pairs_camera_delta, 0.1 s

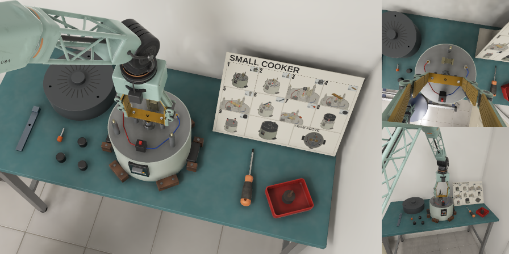R -127 -38 1308, 0 44 90, 97 21 -10, 109. Base. Camera 2141, 0 -44 -90

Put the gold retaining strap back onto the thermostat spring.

position x=+0 y=+5 z=+10 rotation rx=+0.1 ry=+0.1 rz=+0.0 grip=-10 | base forward=+0 left=+0 turn_left=+0.0
